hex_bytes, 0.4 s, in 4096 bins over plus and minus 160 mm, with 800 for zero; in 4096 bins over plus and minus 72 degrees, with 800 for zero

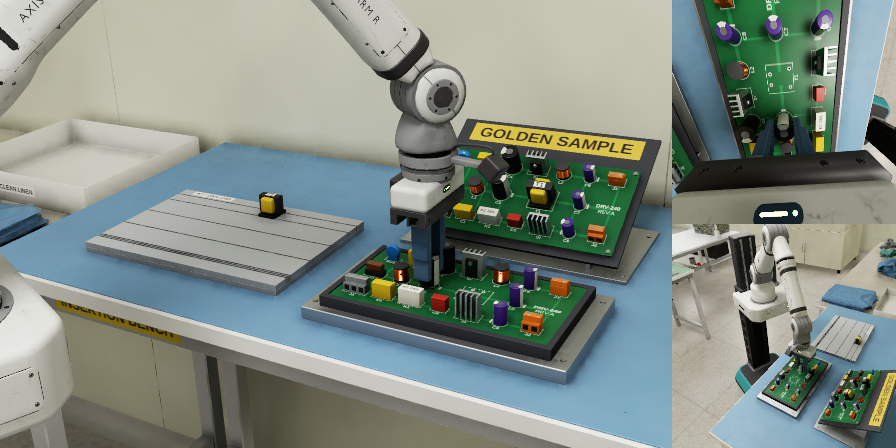R 91 493 1025, 0 100 0, -52 0 -86, 24. Base. Camera 553, -2 39 92, 100 5 0

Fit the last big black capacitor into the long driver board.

7FE803822800800800FFF800800800
